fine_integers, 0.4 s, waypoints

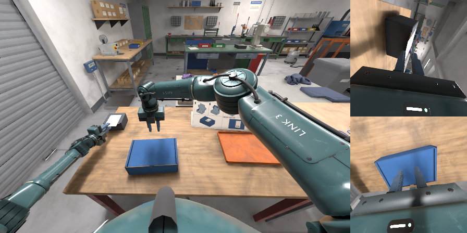R 524 69 187, 1 -1 -100, -1 -100 1, 30. L 665 380 87, 95 -21 -21, 21 -1 98, 18. Base. Head -4 40. Camera 111 -6 607, 77 -5 -64, -7 -100 0
52422,6860,18725,31362,-209,128,2965,66503,37996,8689,14458,12030,9321,1773,0,0,0,-690,6986

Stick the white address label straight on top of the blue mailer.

52631,6895,18544,31360,-208,73,2965,67582,37769,8612,14432,12028,9315,0,44,1,-19,-683,6984
